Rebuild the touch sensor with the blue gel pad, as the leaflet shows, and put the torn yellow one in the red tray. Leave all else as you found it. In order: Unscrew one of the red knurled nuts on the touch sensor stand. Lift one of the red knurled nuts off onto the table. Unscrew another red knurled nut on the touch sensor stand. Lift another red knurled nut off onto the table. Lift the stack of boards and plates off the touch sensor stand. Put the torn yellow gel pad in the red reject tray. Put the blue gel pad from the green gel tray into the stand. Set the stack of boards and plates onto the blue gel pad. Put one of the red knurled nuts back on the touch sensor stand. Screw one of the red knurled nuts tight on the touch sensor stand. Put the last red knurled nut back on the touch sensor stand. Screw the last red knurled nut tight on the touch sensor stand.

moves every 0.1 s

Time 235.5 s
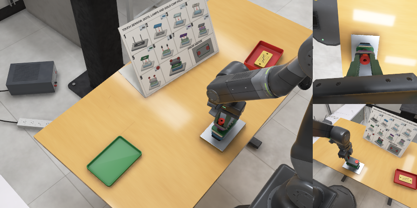C554 R559748413499600500423500564023e587615364

R501500500500558499500
R501500500500558499500
R501500500500558500500
R501500500500554500500
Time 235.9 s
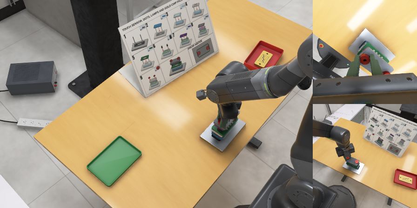C554 R559748413500600500502500600023e586615364

R501500500500534500500
hold
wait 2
R501500500500500500510
R501500500500500500509
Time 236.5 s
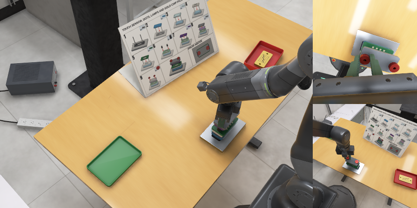C554 R559748413500600500532500595023e587615364

hold
hold
hold
R500500499
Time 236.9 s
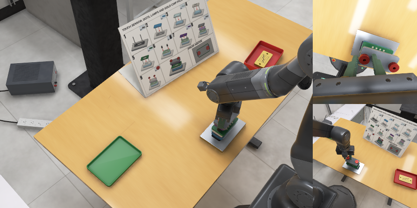C554 R560748413500600500532500595032e586615364

R500500499500487500500
R500500499500464500500
R500499499500449500500
R501499500500445500500
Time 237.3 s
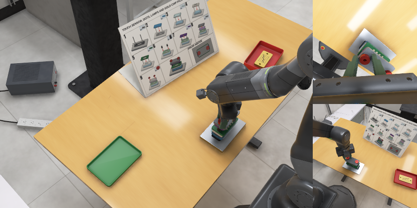C554 R559748413500600500485500599032e586615364

R501500500500444500500
R500500500500444500500
R500500499500444501500
R500499499500444501500
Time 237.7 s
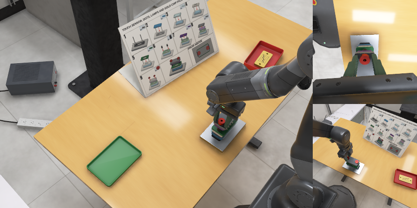C554 R559748413499600500415500553032e586615364

R501499500500445500500
R500500500500445500500
R500500499500444500500
R501499499500444500500
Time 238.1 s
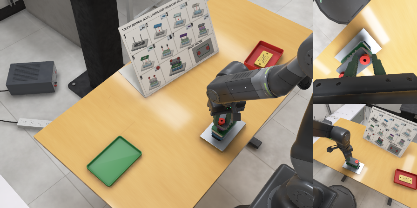C554 R559748413499600500402499481032e586615364

R501499500500444500500
R500500500500444500500
R500500500500445500500
R500500499500445500500
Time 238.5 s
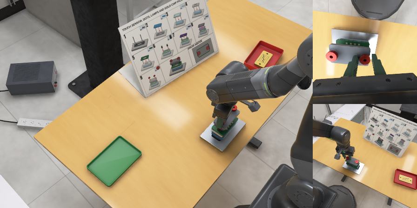C554 R559748413500600499460499408032e586615364

R500500499501444500500
R501500500501444500500
R501499500500444500500
R500499500500445500500
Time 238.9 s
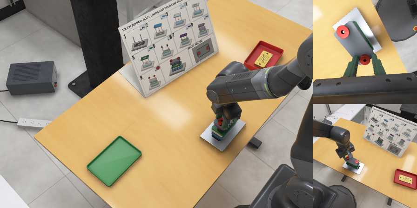C554 R560748413500600500544500410032e586615364

R500500499500445500500
R500500499500444500500
R500499500500444500500
R501499500500444500500
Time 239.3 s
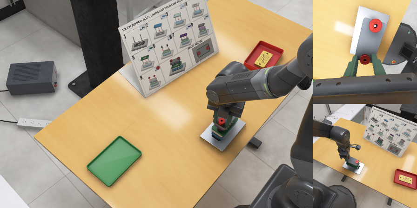C554 R559748413500600500597500474032e586615364

R501500499500444500500
R500500499500445501500
R500500500500458501500
R501499500500480500500
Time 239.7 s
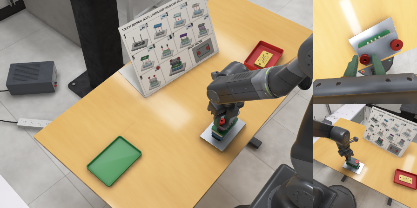C554 R559748413499600500587500549032e587615364

hold
hold
R500500500
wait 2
R500500500
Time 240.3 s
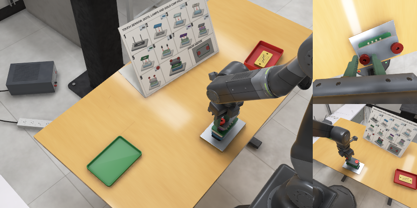C554 R559748413500600500585500553032e586615364

hold
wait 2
R500500499500500500486
hold
hold
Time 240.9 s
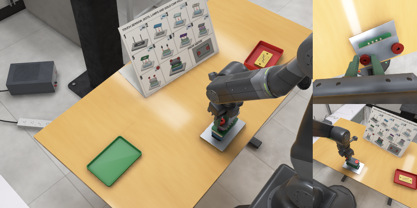C554 R559748413500600500585500553023e586615364

hold
hold
hold
R501500500500512500494
R501500500500534500500
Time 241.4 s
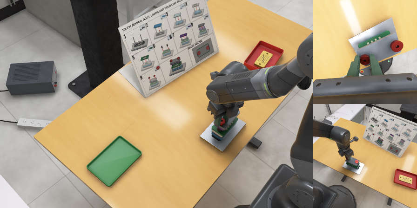C554 R559748413500600500592500540022e586615364

R501500500500549500500
R500500500500554500500
R500500500500554500500
R500500499500554500500
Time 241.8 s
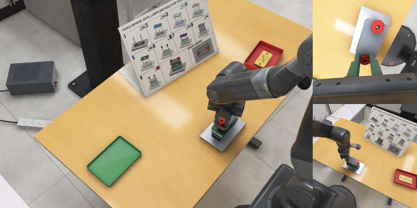C554 R559748413500600500595500470022e586615364

R500500499500554500500
R500500499500554500500
R500499500500554500500
R500499500500554500500
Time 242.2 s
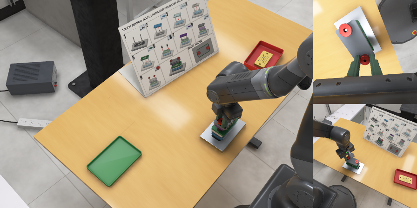C554 R560748413500600500532500405022e586615364

R500499500500554500500
R500499500500554500500
R500499500500554500500
R500499500500554500500
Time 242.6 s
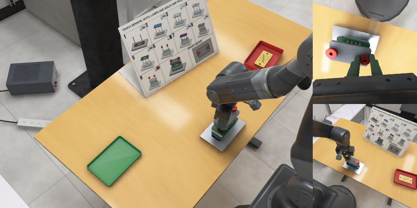C554 R560748412500600500451500413022e586615364

R500499500500553500500
R500499500500553500500
R500499500500551500500
R500499500500545500500
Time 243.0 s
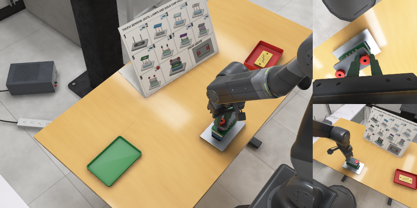C554 R559748412500600500406500465022e586615364

R500499501500540500500
R500499501500539499500
R500499501500539499500
R500499501500539500500
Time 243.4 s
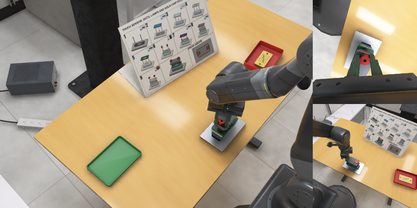C554 R559748412500600500405500532022e586615364

R500499501500539500500
R500499501500539500500
R500499500500540500500
R500499500500540500500
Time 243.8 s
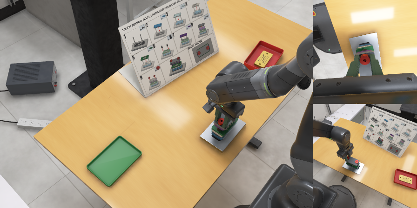C554 R559748413500600499439500580024e586615364

R500499500500531500500
R500499500500515500500
hold
R500499500501501500500
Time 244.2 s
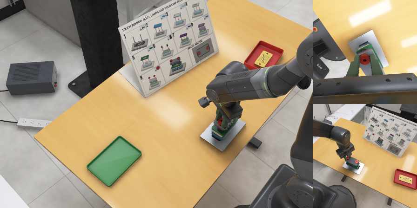C554 R559748413500600499457501590024e586615364

hold
hold
R500499500500514500500
R500499500500528500500
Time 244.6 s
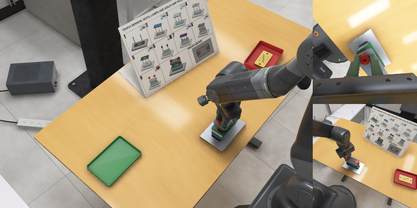C554 R559748413500600499471500596024e586615364

R500500500500532500500
R500500500500530500500
R500500500500519500500
hold
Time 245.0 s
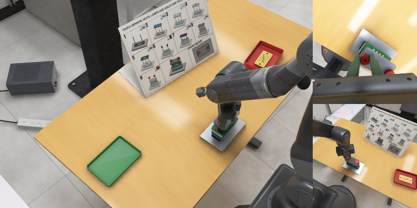C554 R559748413500600499505501600023e586615364

hold
R501500500501501500537
hold
R501500500500501500500
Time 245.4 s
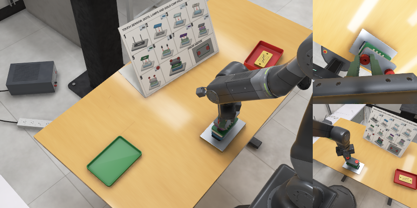C554 R559748413500600500505500600023e586615364

hold
hold
hold
R500498499
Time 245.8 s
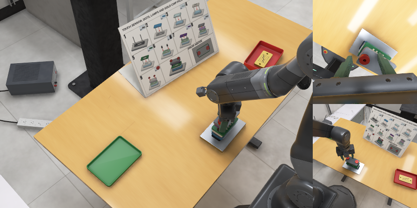C554 R559748413500600500506500600060e586615364

R500489499
R501478500500497500500
R504465500500486500500
R507459501500472500500
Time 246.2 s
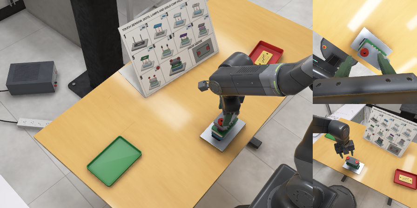C554 R560736413500600500490500600060e593613358

R511465502500458500500
R513476503500449500500
R513481503500445500500
R512481503500445500500
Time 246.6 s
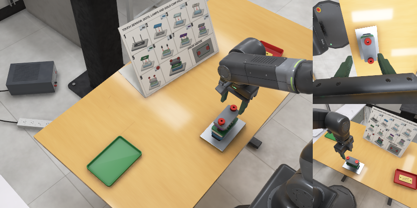C554 R565726414499600500430499571060e602611350

R512481503500446499500
R512482502500448499500
R510486502500459500500
R506490501500473500500
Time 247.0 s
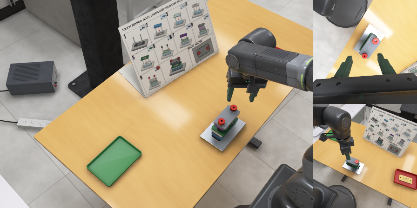C554 R570718415499600500400499500060e606610346

R503495500500487500500
R501499500500496500500
hold
hold
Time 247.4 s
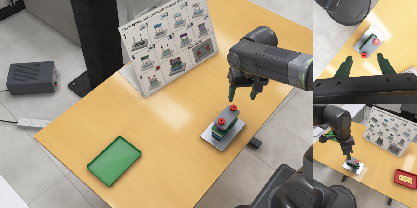C554 R571718415500600500400500492060e607610345

hold
hold
hold
hold
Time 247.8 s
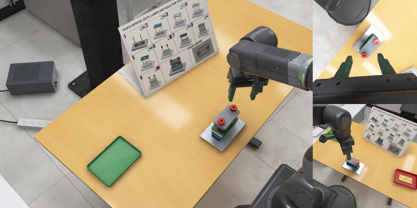C554 R571718415500600500400500493060e607610345

hold
hold
hold
hold
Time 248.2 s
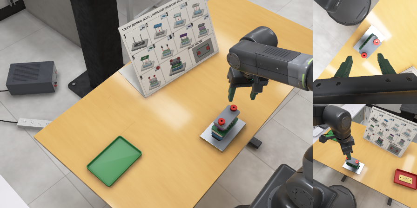C554 R571718415500600500400500493060e607610345

done
